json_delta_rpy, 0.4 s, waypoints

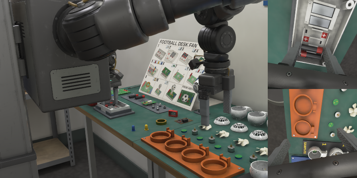R 409 -241 151, 0 0 -100, 93 37 0, 110. L 352 422 32, 0 0 -100, -100 -7 0, 54. Base. Camera -164 -937 469, 41 87 -25, 90 -44 -6

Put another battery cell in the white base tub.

{"right": {"position": {"x": 0.1, "y": 0.0, "z": -0.2}}, "left": {"position": {"x": 15.7, "y": 8.4, "z": 32.9}, "grip": 0.55}}
